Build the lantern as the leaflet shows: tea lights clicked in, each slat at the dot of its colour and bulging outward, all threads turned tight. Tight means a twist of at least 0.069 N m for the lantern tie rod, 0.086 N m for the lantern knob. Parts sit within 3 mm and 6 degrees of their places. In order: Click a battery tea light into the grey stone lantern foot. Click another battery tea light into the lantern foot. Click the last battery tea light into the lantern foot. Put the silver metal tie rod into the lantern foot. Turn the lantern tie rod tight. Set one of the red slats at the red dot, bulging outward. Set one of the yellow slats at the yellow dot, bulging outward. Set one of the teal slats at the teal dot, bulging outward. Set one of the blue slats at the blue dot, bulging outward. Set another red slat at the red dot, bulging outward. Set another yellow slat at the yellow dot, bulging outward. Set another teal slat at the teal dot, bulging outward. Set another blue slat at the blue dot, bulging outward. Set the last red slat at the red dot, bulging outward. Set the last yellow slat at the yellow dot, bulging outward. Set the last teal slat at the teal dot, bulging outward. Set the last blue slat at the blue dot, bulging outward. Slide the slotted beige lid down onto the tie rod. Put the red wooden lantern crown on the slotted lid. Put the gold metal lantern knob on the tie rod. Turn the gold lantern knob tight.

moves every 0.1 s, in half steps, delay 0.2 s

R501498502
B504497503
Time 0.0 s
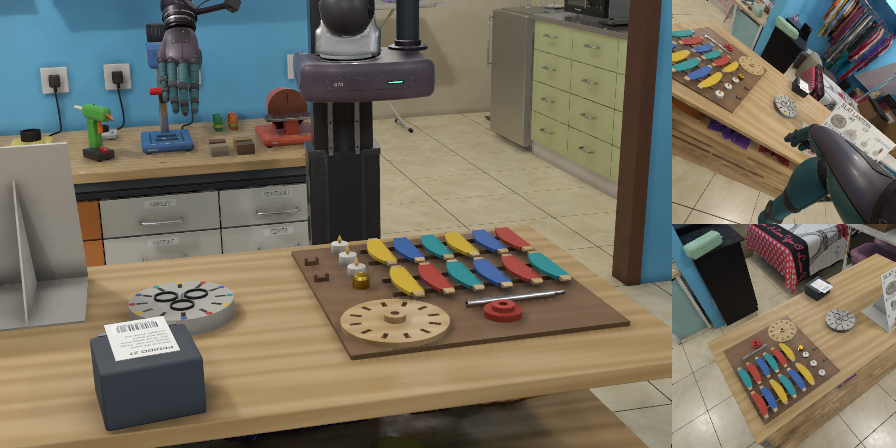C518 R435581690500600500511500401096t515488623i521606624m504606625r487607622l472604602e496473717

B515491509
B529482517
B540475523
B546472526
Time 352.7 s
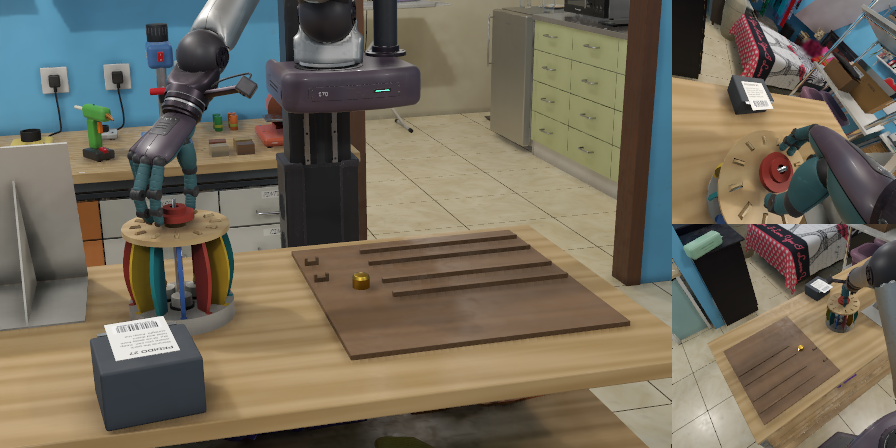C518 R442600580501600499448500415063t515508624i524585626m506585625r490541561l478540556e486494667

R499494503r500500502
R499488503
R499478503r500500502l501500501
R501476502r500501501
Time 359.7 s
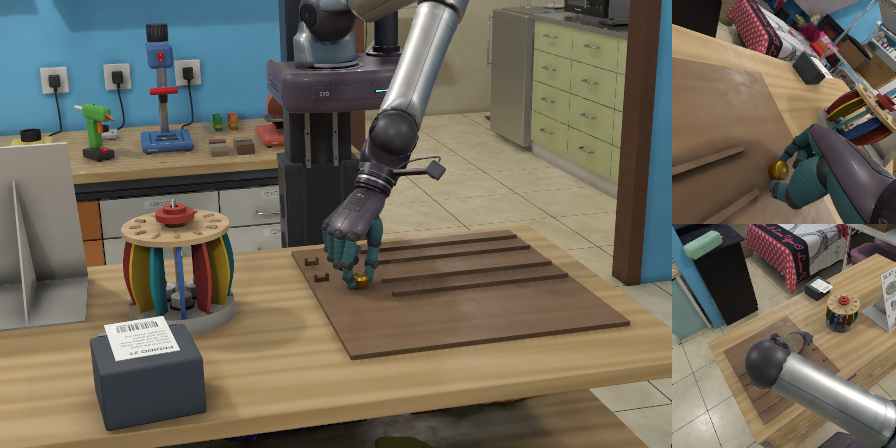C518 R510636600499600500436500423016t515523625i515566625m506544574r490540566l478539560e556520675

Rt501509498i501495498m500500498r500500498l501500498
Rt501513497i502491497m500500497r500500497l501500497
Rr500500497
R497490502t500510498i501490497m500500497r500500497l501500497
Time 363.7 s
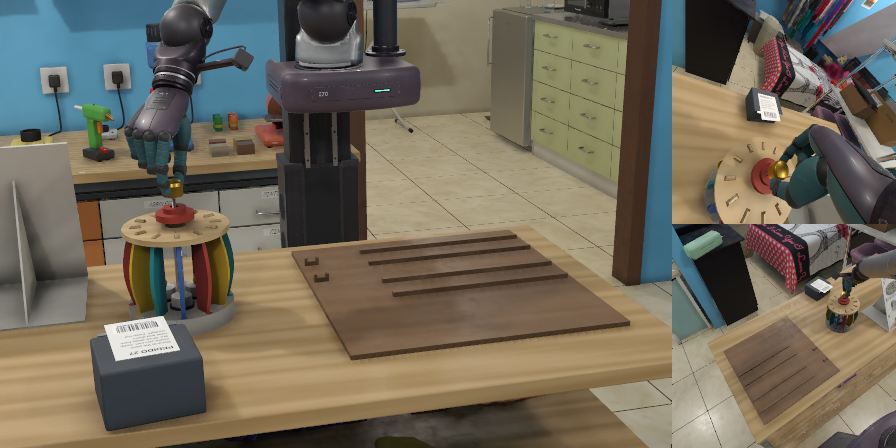C518 R443591580500600500471500404013t516526624i515563625m507545563r490542556l478541551e472488676

R501510502
R501512502
R499510503
hold
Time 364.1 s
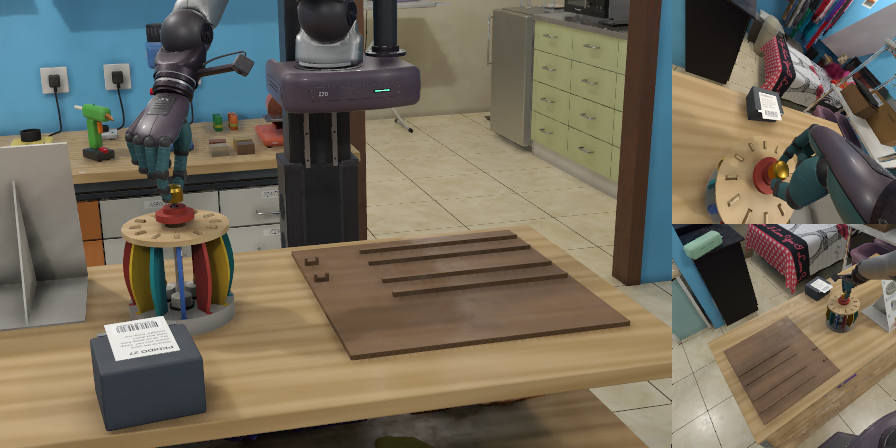C518 R443594580500600500471500404013t514526624i515563625m507545563r490543556l478541551e472490675

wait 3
R501500502t501508499i501493498
Rt500503500i500498500
Rt500499500i500501500
Rt500497500i500503500
Rt500497500i500504500
Ri500503500
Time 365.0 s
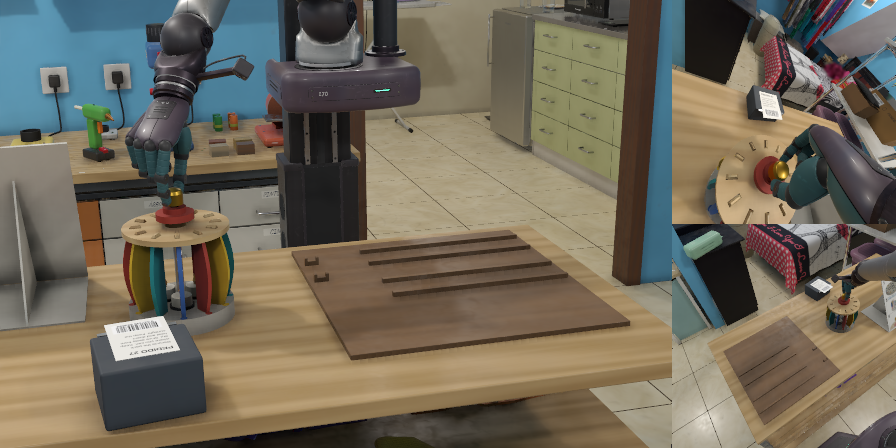C518 R443595580500600500471500404015t514525624i515564625m507545563r490543556l478541551e472490675

Rt501500500i500504500m500499503r500499502l500499502
Rt501500500m500499507r500497503l500499504
Ri500503500m500498507r500498506l500499503
R500498504m500500506r500499504l501499505
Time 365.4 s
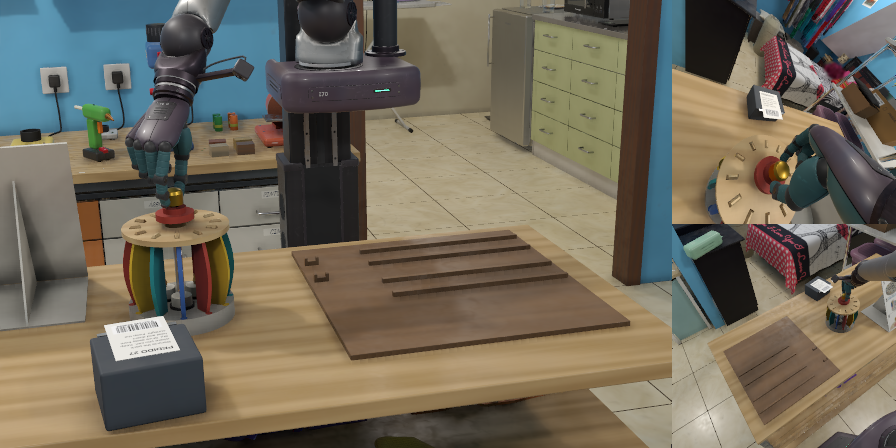C518 R443595580500600500471500404019t514523624i515569625m507544565r490542557l478541552e472490674

Rm500500505
Rm500500502r500500502l501499504
Rm500500502r500500502l500500502
Rr500500502
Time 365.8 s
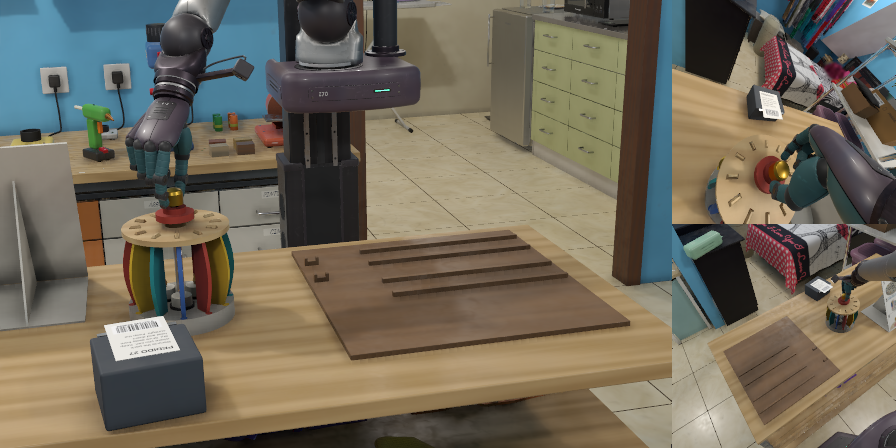C518 R443595580500600500471500404020t515523624i515571625m507544572r490540562l479540557e472490675

Rr500500502l500500501
Rr500500502
Rr500500502
Rt500504500i500496500
hold
Rt500504500
Rt500499500i500496500
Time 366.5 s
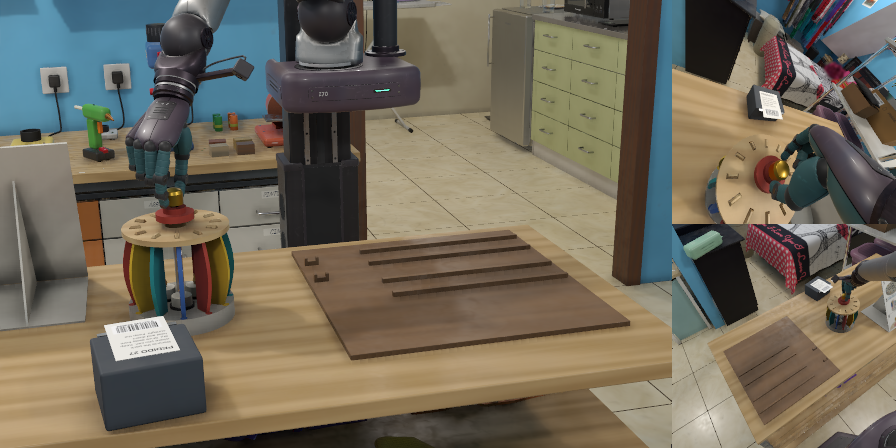C518 R442595580500600500471500404017t515524624i515570625m507543574r490540566l479539560e472490675

Ri500496500
Ri500496500
Ri500496500
Rt500503500i500498500
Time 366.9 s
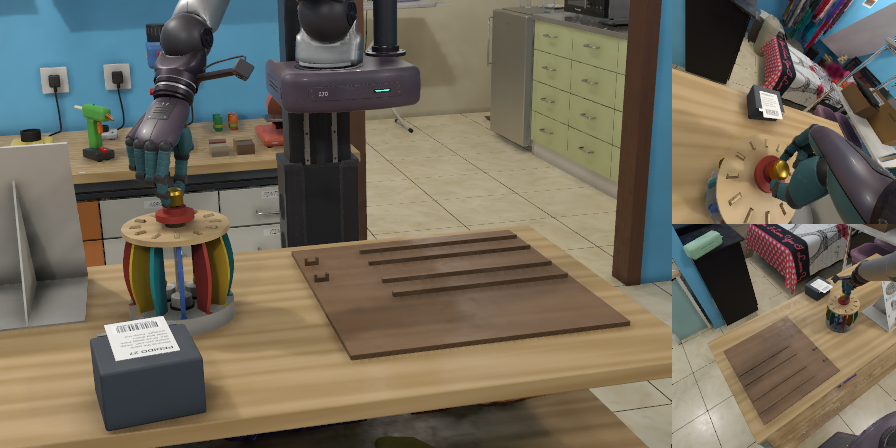C518 R442595580500600500471500404015t515524624i515564626m507543574r490540566l479539560e472490675

Rt501510498i501492497m500500498r500500498l500500498
Rt501515496i502487495m500500497r500500497l501500497
Ri502487496m500500497
Rt501514497i502486496m500500497r500500497l501501497
Rm500500497r500500497
Rt501514497m500500497l500500498
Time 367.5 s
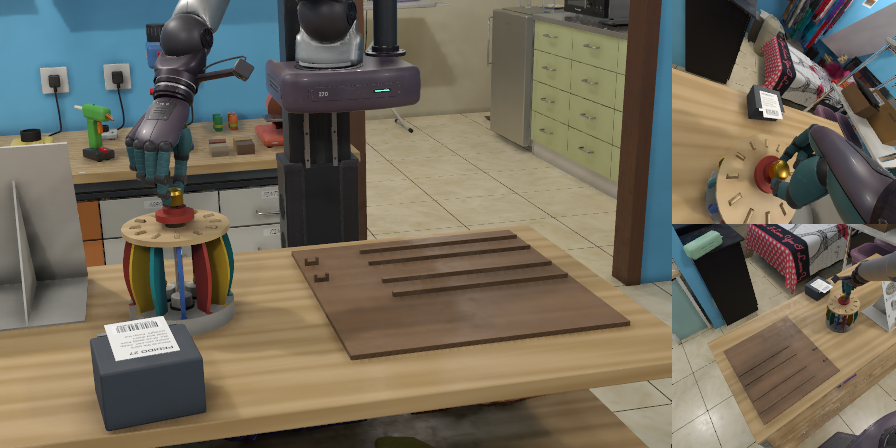C518 R442595580500600500471500404012t515527624i515563625m507544571r490540563l479539557e472490675

Rt501515496i502485495m500500497r500500497l500500498
Rm500500497l500500498
Rm500500497r500501497l500501498
Rt502516496i503484495m500500497l500501498
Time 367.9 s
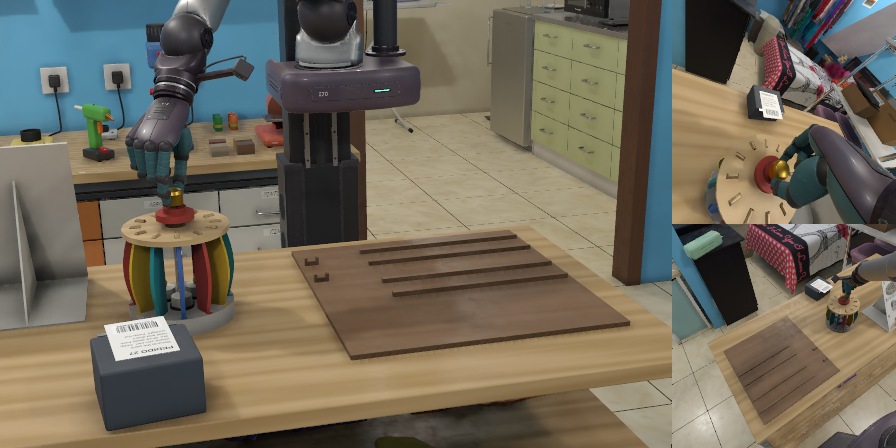C518 R443595580500600500471500404012t515527624i515563625m507544567r490540560l479540554e472490675

hold
Rm500501498r499501499l500501499
hold
hold
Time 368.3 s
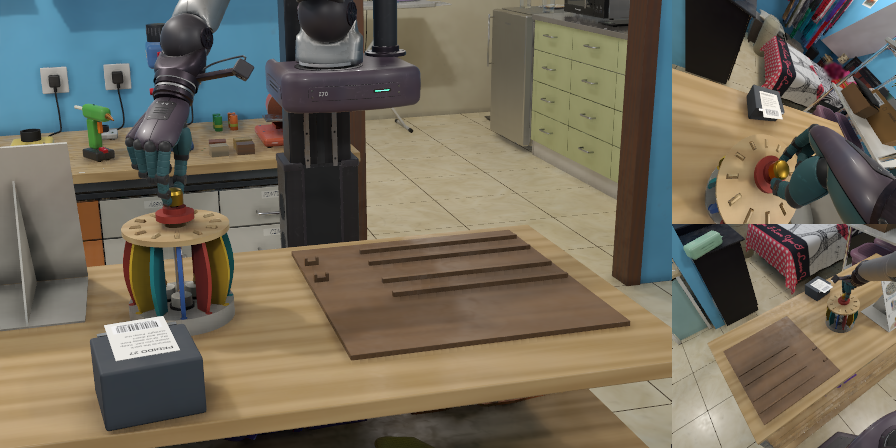C518 R442595580500600500471500404012t515527624i516563625m507544563r490541557l478541552e472490675

Rr500501499l500500499
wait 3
Rt501509497i501491497m500500501r500500501l500500501
Rt500496500i500504500m500500502r500499502l500500502
Rt498495500i502505500m500500503r500499503
Rt493497500i507503500m500500503l501499502
Rt487502500i512498500r500500502l501499502
Rt486507500i514493500m500500502r500500502
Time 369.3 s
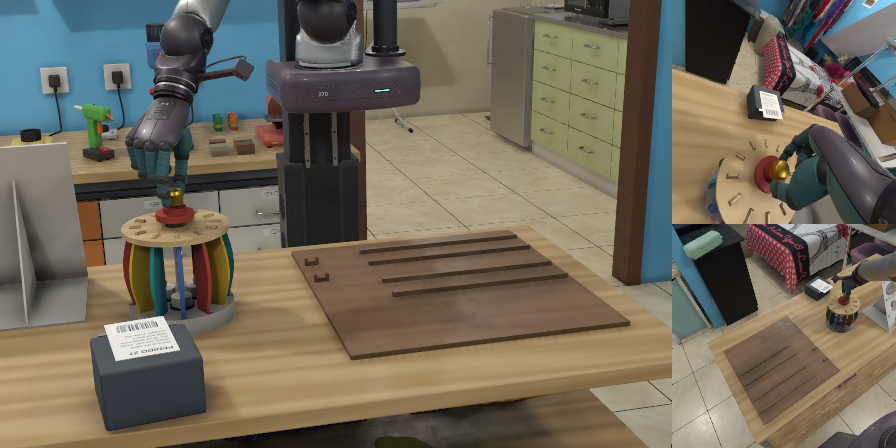C518 R443595580500600500471500404017t514523624i517567625m507545565r490541558l478541552e472490675

Rt490509500i509492500
Rt500511500i501490499m500500502l500500501
Rt509515499i493485496r500500501
Rt513516498i490483494
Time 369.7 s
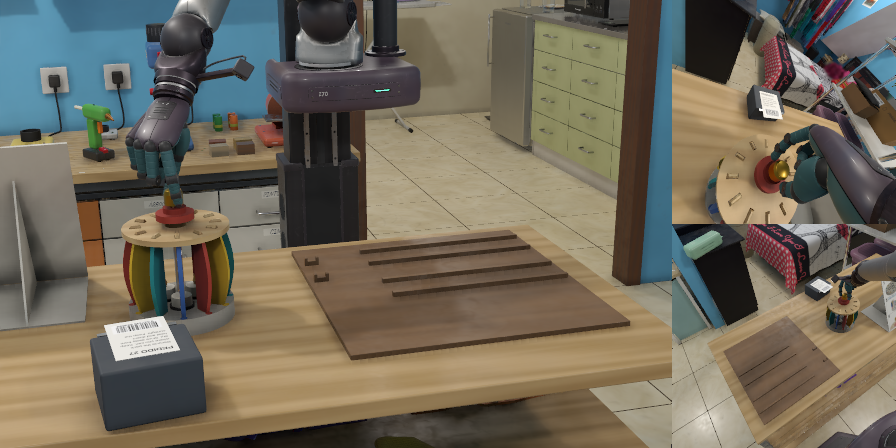C518 R443595580500600500471500404005t500532624i532559625m507545568r490541560l478540554e472490675

Rt515510499i492487495
Rt515510498
Rt515511497i493487494r500500501l500500501
Rt514513496i492486493m500500501
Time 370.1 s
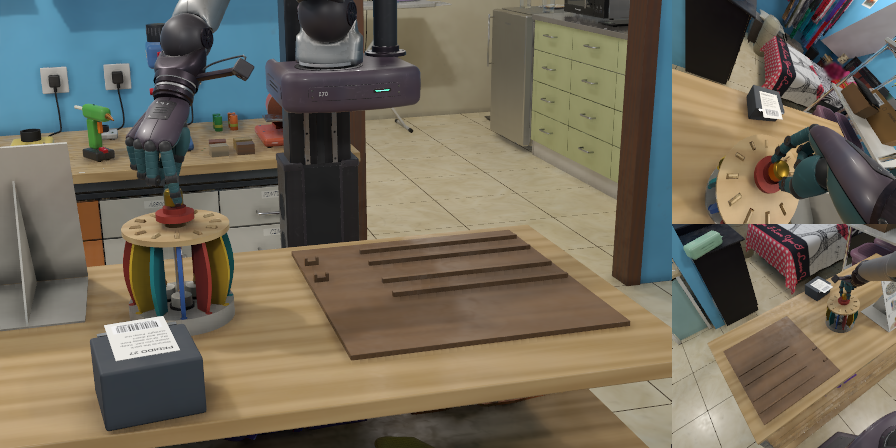C518 R442595580500600500471500404005t505532625i529558625m507545569r490541561l478540555e472490675

Rt513515495i492486493
Rt513516494i493485493
Rt512518494i495484493
Ri496483493
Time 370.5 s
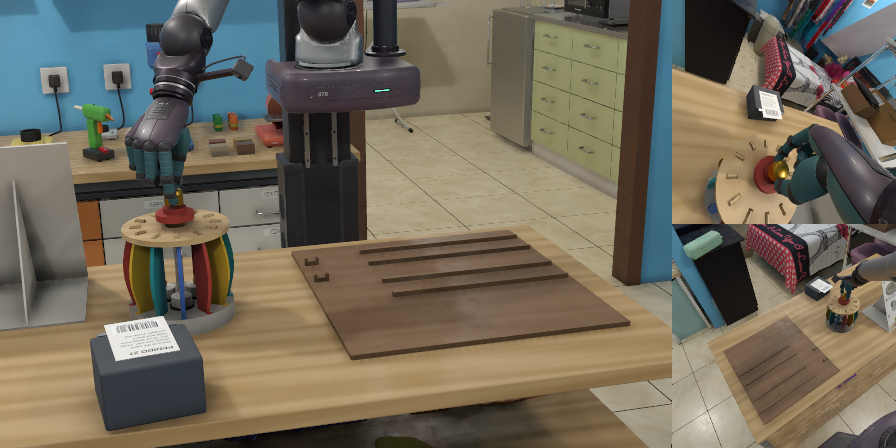C518 R442595580500600500471500404009t510528625i523561625m507545569r490541562l478540556e471490675

Rt509520494
Rt502499499i497502500
Rt500496499i499505500
Rt499496499i500505500l501500500
